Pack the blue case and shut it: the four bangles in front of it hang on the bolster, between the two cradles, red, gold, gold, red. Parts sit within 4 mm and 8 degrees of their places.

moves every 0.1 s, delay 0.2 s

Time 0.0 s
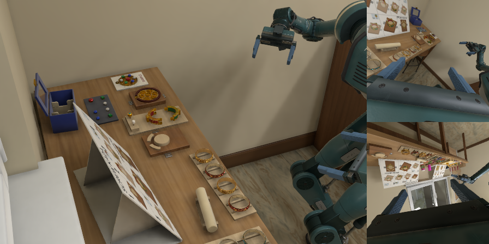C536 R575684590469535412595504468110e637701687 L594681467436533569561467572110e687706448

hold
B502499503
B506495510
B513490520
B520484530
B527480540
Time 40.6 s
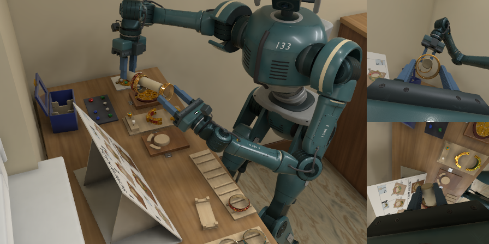C536 R453683562488598483559521578028e462660639 L483681539428457555561500579060e592732511

L473502521
L476502518
L480501515
L487501510
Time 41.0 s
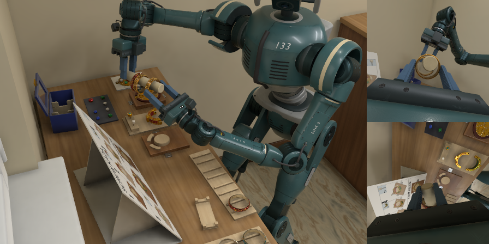C536 R453683562488598483559521578028e462660639 L472681548428457555561500579060e582730517

L493501505
L497500502
L499500501500500500515
hold
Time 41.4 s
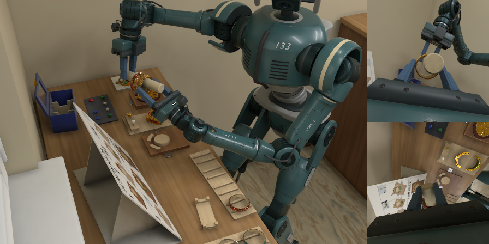C536 R453683562488598483559521578028e462660639 L468681551428458555561500579060e579729519

hold
hold
hold
hold
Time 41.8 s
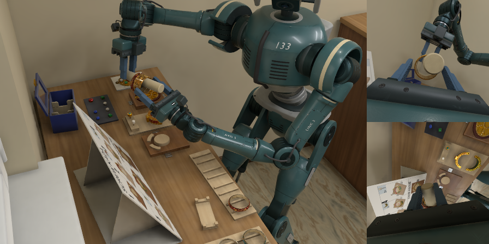C536 R453683562488598483559521578028e462660639 L468681551428458555561500579075e579728520

L511503491500500500503
L522507482499500499500
L529514477496499494500
L531519476493498488500
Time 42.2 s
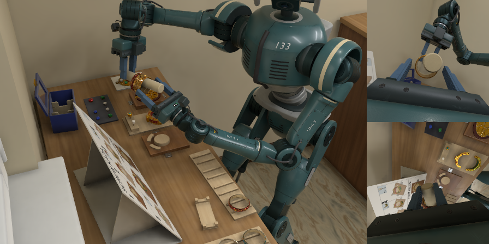C536 R453683562488598483559521578028e462660639 L472683547428458555561500579078e583730517

L530521474491498485500
L529522473490498484500
L528521473490498483500
L528520472490498483500
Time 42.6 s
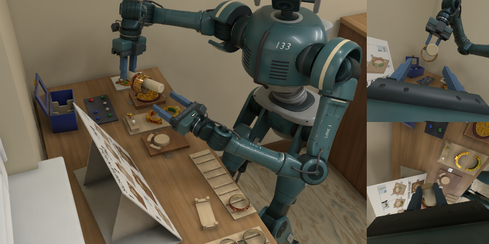C536 R453683562488598483559521578028e462660639 L484690538421477557559498581078e596728501

L528519470490498483500
L528519469490498483500
L528519469490498482500
L528519470490498482500
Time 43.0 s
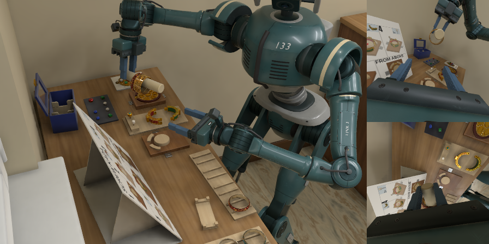C536 R453683562488598483559521578028e462660639 L497700524417510555555496584078e614709476

L529518469490497483500
L529518469490498483500
L529518468490498483500
L529518468490498483500
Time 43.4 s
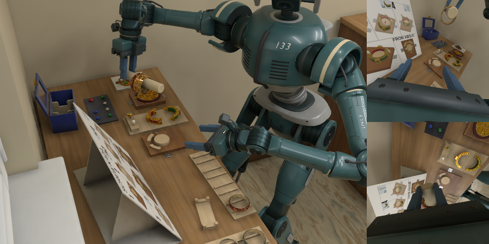C536 R453683562488598483559521578028e462660639 L507707513420534549551496586078e623699470

L530518468490498482500
L531517468489498482500
L530517468489498483500
L531518467490498483500
